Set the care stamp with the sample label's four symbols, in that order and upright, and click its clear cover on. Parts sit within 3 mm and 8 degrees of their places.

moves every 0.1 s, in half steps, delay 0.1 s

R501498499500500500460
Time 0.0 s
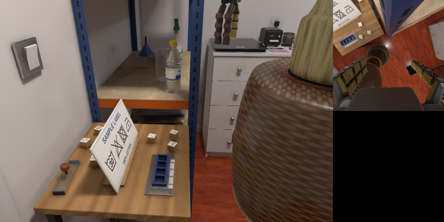C527 R551538450500600500548500588132e575392383

R498500487500496500460
R493504475501490501460
R481512449501480501500
R466522424501470501460
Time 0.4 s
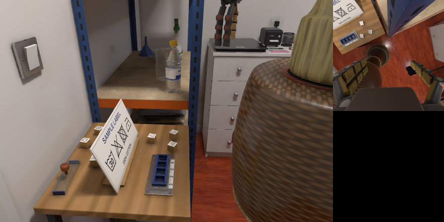C527 R549539446500600500541500591124e575392380

R451528408500462500460
R439530406500458500460
R427532414499456501460
R418532424499456501460
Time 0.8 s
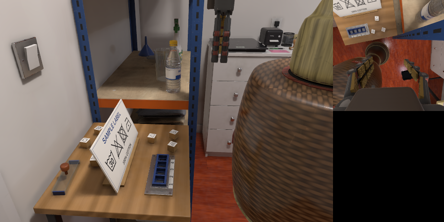C527 R537545428501600501515499599088e573393376

R409532440497456503460
R400532456497456503460
R392532474497456503468
R387534488497456503500
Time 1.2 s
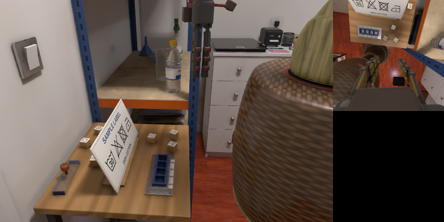C527 R518553419501600501484499599052e561396381

R387532504497456503500
R388532518499456501500
R391530529500456503500
R393532536500456503500
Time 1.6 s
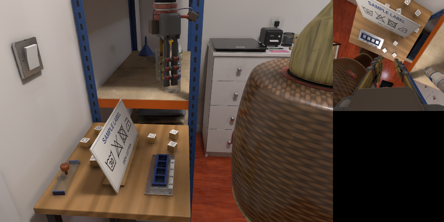C527 R495560421501600500455501589038e543404388

R396532545499456504500
R397532550499456504500
R401530554500456503500
R406528555500458503500
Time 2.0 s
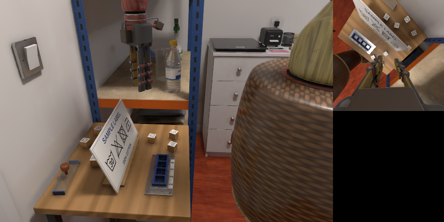C527 R474567431501600499430501571038e528414397

R425524548500466503500
R447516536502476504500
R474508520503486503500
R492500509
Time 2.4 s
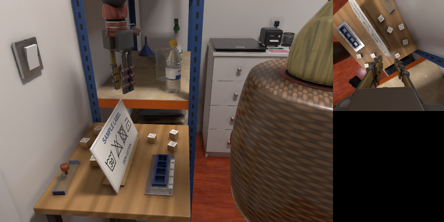C527 R462571438501600500418501557038e520422402

hold
hold
hold
hold
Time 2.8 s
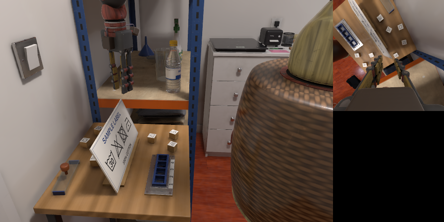C527 R462571438500600500418500557038e520422402

hold
R503494500
hold
R504494501
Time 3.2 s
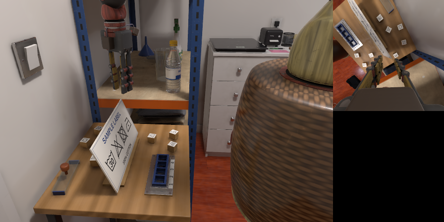C527 R461571438500600500418500557038e520421402

hold
hold
hold
R512504511500494503500
R521514524502486504500
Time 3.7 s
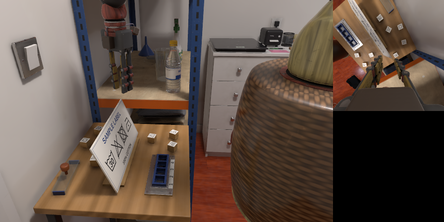C527 R462571439500600500418500557038e521422402

R521534543505478510500
R509554556506470514500
R486578549506462514500
R467592535506460514500
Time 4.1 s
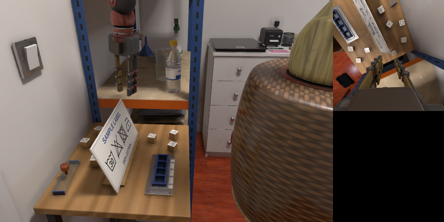C527 R464579447493600502409492542038e520428409

R463602515505462510500
R473602503503464505500
R486580498502472504500
R496552496502480504500
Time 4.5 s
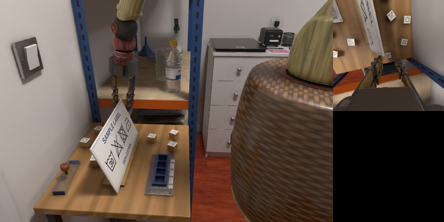C527 R457600451487599502402487516038e513445415

R500522497
hold
R501498499500500500500
hold
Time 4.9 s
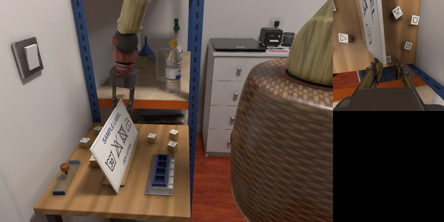C527 R457605450486599501402486510038e512447416

hold
R501506499
R503516500
R504524498
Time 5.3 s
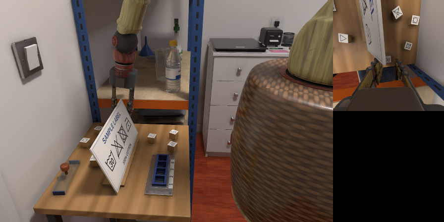C527 R457606450486599501402486510038e511449416

R503526500
R500520500
R501514499500500500482
hold
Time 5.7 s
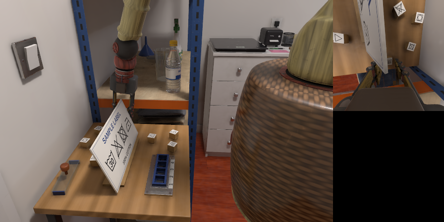C527 R457612450486599501401486510038e510453417

R503500500
hold
hold
hold
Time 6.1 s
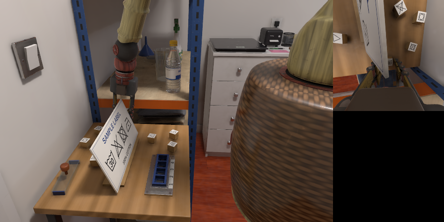C527 R457612450486599501401486510031e510453417

hold
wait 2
R501496499500500500492
hold
R501488499
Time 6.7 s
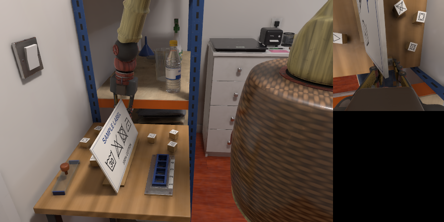C527 R457612450487599501401487510026e510453417

R504476498501502501500
R507450498501508501500
R513426498500516500500
R517402496499526499500
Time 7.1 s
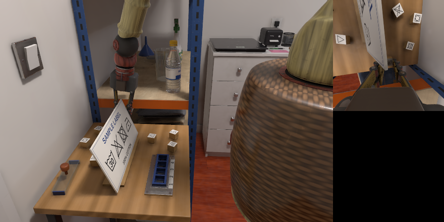C527 R458604450486599503402486516025e513446415

R522390496499532499500
R528388493500536500500
R538394491499538499500
R558422482499540499500
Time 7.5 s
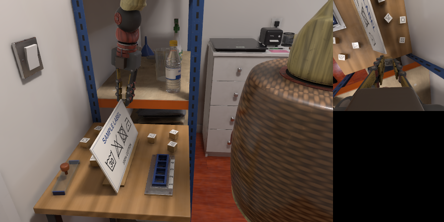C527 R463583449486599506409485539025e521428409

R578454475499540499500
R596492464499540499500
R601514456499540499500
R600530447499538499500
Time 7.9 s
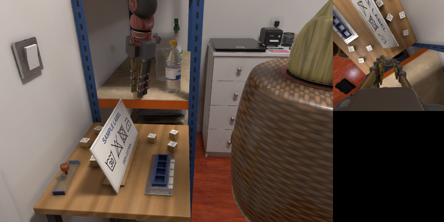C527 R480579442488599509423486562025e530419404

R595532438500538500500
R585532425500538500500
R574530413500540500500
R561530404499540499500
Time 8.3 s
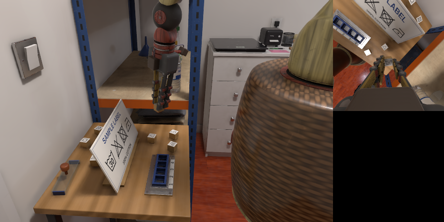C527 R497586428491599511442485580025e535420397

R548530398499540499500
R530532391499540499500
R516534386499540499500
R502534387497540500500e491530441
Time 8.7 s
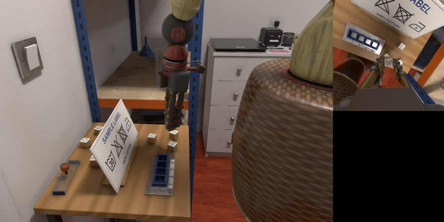C527 R503592407495599514466485593025e545428380

R490532387497538500500e460524451
R479534388496538502500e438520456
R472534393496538502500e429522453
R472532405496536502500
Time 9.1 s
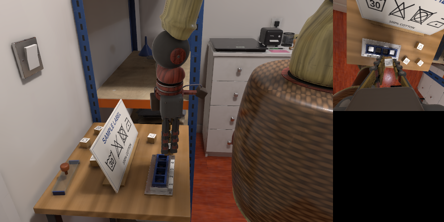C527 R499599385499599515492484598025e537433369

R478532422497530500500e442528462
R487526451497520500500
R494518476
R501508493496504502500
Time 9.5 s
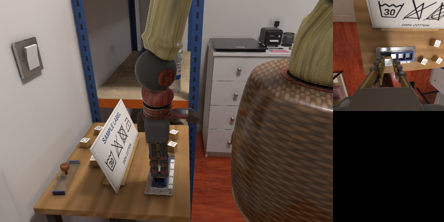C527 R495605373501599515506485599025e529438363

hold
R504498501
hold
hold
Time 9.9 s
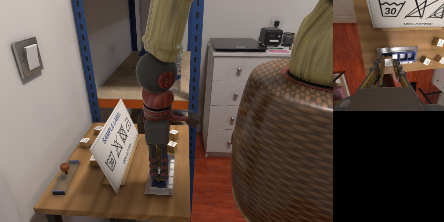C527 R495605373501599514507486599025e529438363

R499498501
R499496504
R498498506
R500504503500502500500
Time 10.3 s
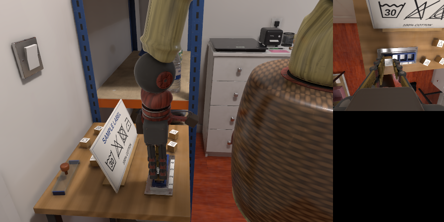C527 R494605373501599514507486599025e528438364

R501508501
R503508500
R503506500
R503506500e484508500
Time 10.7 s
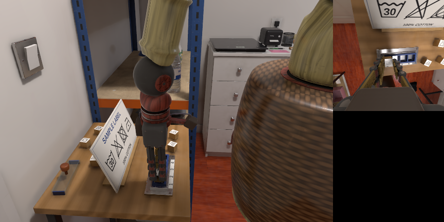C527 R494607373501599514508486599025e527440363

R504496501e497502500
hold
hold
hold
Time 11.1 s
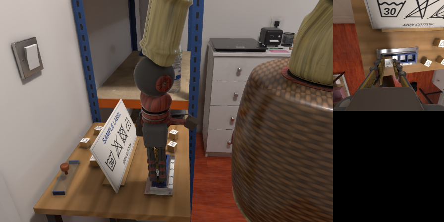C527 R494607374501599514508486599025e528440364

hold
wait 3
R503494500
R504498501
R504502501
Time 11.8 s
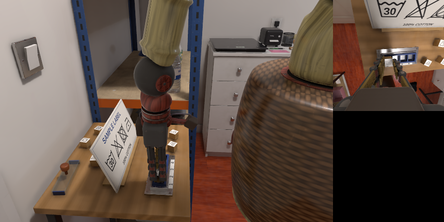C527 R494607373501599514508486599025e528439363

R504508501
R501506501
R501506501
R501506501e484508500
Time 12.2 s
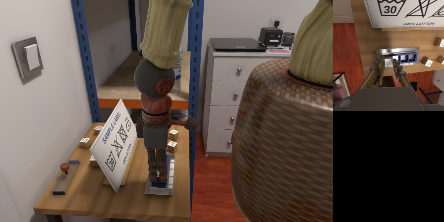C527 R494609374501599514508486599025e527441364

R503508500
R503506500
hold
R504496501
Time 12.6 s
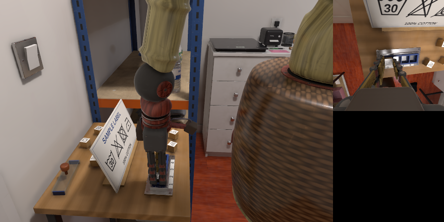C527 R494610374501599514508486599025e526442364

hold
hold
R501498501
hold
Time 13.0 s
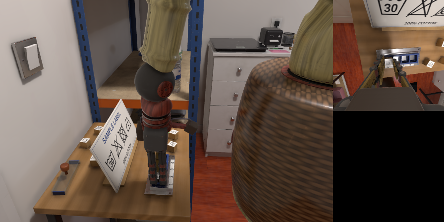C527 R494610374501599514508486599025e526442364

hold
R503496500500500500512
hold
R504498501
R504498501
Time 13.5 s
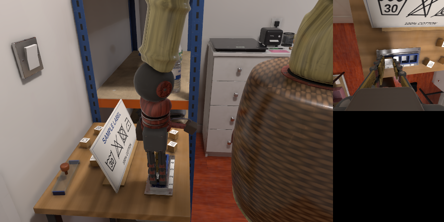C527 R494610374501599514508486599028e525442364

hold
hold
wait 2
R501488501
R499476501
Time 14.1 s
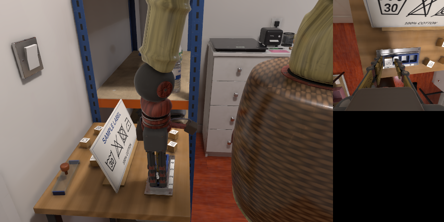C527 R494610374501599514508486599038e526442364

R489456504500496500500
R474442509500494500500
R451428516499490501500
R432420523497486500500
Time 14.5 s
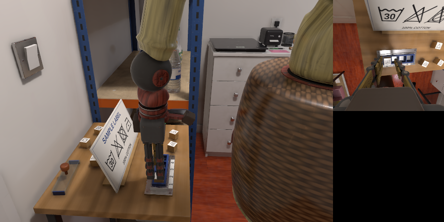C527 R490601375500599514505486599038e526433365

R422414530496482499500
R420414536494482498500
R423416541493482499500
R425418548494484500500
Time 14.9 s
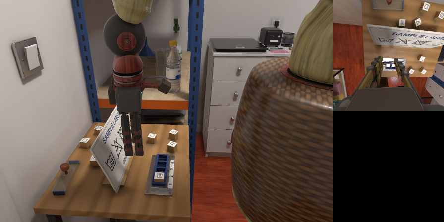C527 R475585381500599510493490599038e523422370

R427430558494484500500
R426446568493482499500
R427472580491482498500
R427498588493482499500
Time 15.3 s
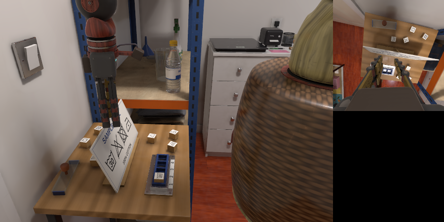C527 R459572393499600505481495598038e520419378

R440526589496482499500
R452548581497482500500
R471574560497482500500
R485594541499482501500
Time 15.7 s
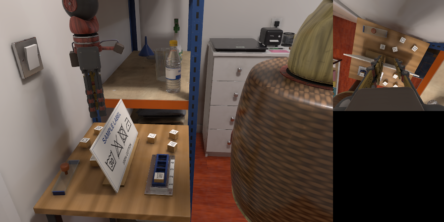C527 R447579410500600500469500595038e509431389

R496606523501484501500
R498604514503484503500
R502582507503488503500
R503556503501492501500
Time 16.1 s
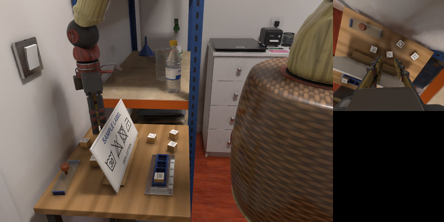C527 R445600415501600499459501591038e501446394

R503524503500496503500
hold
hold
hold
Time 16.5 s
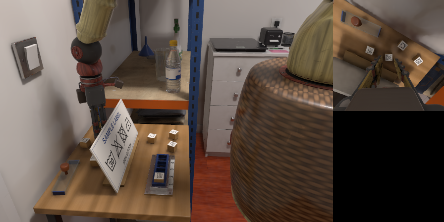C527 R445605415500600499456501590038e500449394

hold
R500506500
R500516500
R503524500
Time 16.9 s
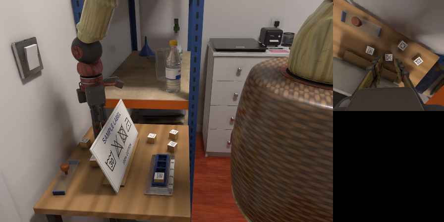C527 R445606415500600500456500590038e500450395

R504526501
R504520501
R503512500501500501482
hold
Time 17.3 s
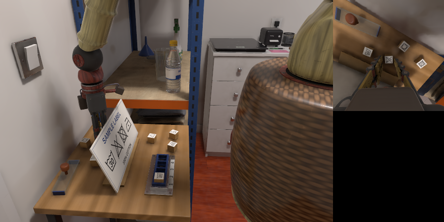C527 R445612415500600500456500590038e498454395

R503500500
hold
hold
hold
